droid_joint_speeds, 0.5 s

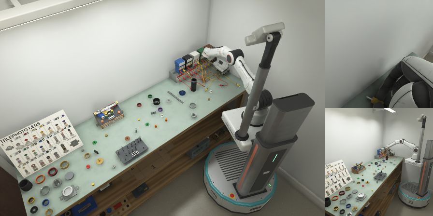R joints -6 62 58 -66 99 127, 746 -86 817, 23 -20 -95, -68 -73 -1, 0, tips 24 53 154, 26 78 156, 9 63 90, -14 59 81, -31 59 73. Torso joints 515. Base. Camera -786 791 2110, 69 -11 -72, -23 -97 -7

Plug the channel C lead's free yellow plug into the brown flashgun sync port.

[-0.15, -0.36, 0.48, -0.34, -0.26, -0.06, 1.00, 0.000, -0.008, 0.005, -0.001, 0.008, 0.005, 0.000, 0.003, -0.001, -0.002, 0.003, -0.002, 0.000, 0.000, 0.000, 0.000, 0.000, 0.000, 0.000]
